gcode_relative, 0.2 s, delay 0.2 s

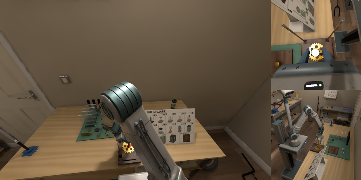R 373 162 146, 1 -50 -87, -100 -2 0, 44. Base. Camera 12 142 812, 83 -7 -55, -9 -100 0

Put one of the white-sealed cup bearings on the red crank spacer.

G91 G1 X16.2 Y-1.1 Z50.2 A0.1 B0.0 C3.1 S44.0
